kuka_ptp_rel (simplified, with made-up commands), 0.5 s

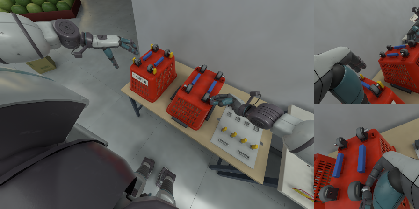R joints 78 65 -98 122 46 -25 118, 555 -99 267, -7 86 -50, 89 -18 -43, 3, tips 25 40 133, 27 72 136, 8 55 83. L joints 84 105 -89 123 141 -25 -63, 481 430 417, 31 -29 -91, -68 60 -42, 119, tips 21 14 152, 30 -130 154, 6 -130 154. Torso joints 554. Base. Camera 106 31 810, 43 23 -87, 47 -88 0

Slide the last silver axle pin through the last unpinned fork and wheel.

R: PTP_REL {A1 -0.10, A2 -0.11, A3 0.12, A4 0.02, A5 -0.16, A6 -0.12, A7 0.17}
R: GRIP(0.5)
R: SET_thumb({thumb_x -0.5, thumb_y -1.9, thumb_z 0.8})
R: SET_index({index_x -0.6, index_y 1.6, index_z 0.8})
